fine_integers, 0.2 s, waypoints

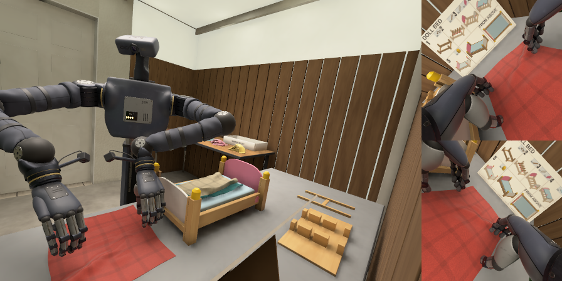R 591 -112 46, 3 3 -100, 71 71 5, 59, tips 15 10 124, 21 83 125, 4 83 125, -13 84 122, -28 86 109. L 511 54 45, 4 1 -100, -96 -29 -5, 58, tips 15 -10 124, 21 -83 125, 4 -83 125, -13 -83 122, -28 -85 109. Base. Camera 1072 52 390, -94 31 -16, 29 95 13
59096,-11222,4569,11949,28842,706,5859,1506,951,12408,2105,8294,12546,425,8325,12527,-1270,8360,12195,-2798,8579,10923,51078,5447,4493,-24911,18523,-417,5839,1539,-966,12412,2073,-8262,12505,382,-8348,12504,-1258,-8320,12200,-2790,-8539,10949,0,0,0

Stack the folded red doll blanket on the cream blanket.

60362,-10558,4515,11937,28842,573,5844,1494,927,12407,2102,8313,12546,427,8332,12508,-1267,8378,12196,-2787,8577,10924,52283,6149,4513,-24960,18581,-341,5839,1517,-925,12412,2070,-8236,12491,386,-8287,12494,-1254,-8254,12199,-2779,-8538,10950,-12,0,-4
